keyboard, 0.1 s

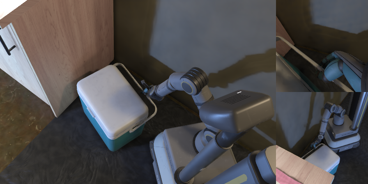R 125 1356 736, -62 78 12, 62 40 67, 10, tips 13 28 103, 18 52 105, 4 48 104. Camera 1638, 6 88 47, 100 -7 0

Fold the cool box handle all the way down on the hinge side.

> f11 k1 x7 middle 0 -1 0
